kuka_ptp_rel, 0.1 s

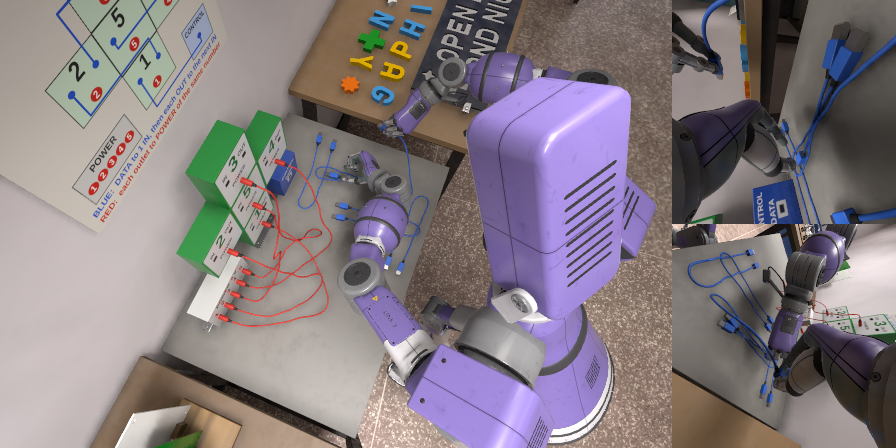R joints 47 79 -37 93 129 -49 -124, 484 -359 144, 60 7 -80, -11 99 1, 3, tips 16 34 125, 15 59 126, 7 45 62, -10 44 55. L joints 79 -15 -99 59 -5 -56 27, 534 -226 44, 71 30 -64, -40 92 -2, 13, tips 15 -27 125, 15 -66 125, 6 -43 75, -10 -40 66. Torso joints 442. Base. Camera 245 257 1094, 20 -29 -93, -83 -55 -1

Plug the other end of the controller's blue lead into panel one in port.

R: PTP_REL {A1 -0.40, A2 0.27, A3 0.22, A4 0.06, A5 0.73, A6 0.00, A7 -0.80}
R: GRIP(0.0)
L: PTP_REL {A1 -0.27, A2 2.74, A3 1.11, A4 2.82, A5 0.09, A6 3.56, A7 -3.51}
L: GRIP(12.8)
